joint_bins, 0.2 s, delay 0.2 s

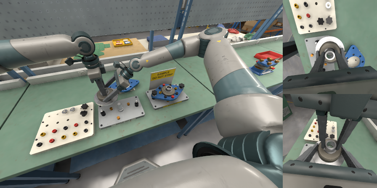R joints 100 33 -112 111 -60 23 -35, 565 54 107, 2 79 -62, 100 -2 1, 97. L joints 101 24 -93 104 100 -88 -10, 565 55 131, 0 -1 -100, 100 1 0, 42. Torso joints 674. Base. Camera 133 -26 528, 63 -22 -74, -33 -95 0

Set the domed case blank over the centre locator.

129 137 120 140 118 123 132 174 126 121 127 135 126 132 142 62 130 128 128 128
